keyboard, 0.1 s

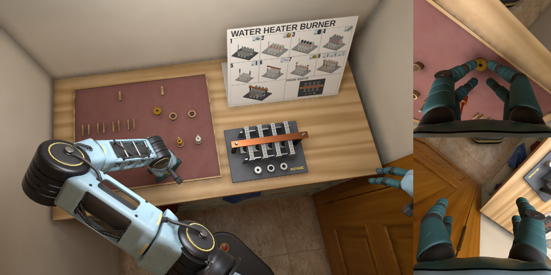R 515 836 110, 0 100 0, -74 0 67, 112, tips 19 -66 131, 19 66 131, -19 66 131, -19 -66 131. L -135 1018 212, 1 100 0, -74 0 -68, 16, tips 19 16 131, 19 -16 131, -19 -15 131, -19 16 131. Base. Camera 1077, 0 95 30, 100 0 0

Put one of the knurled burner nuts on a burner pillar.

L> d2 f9 w1
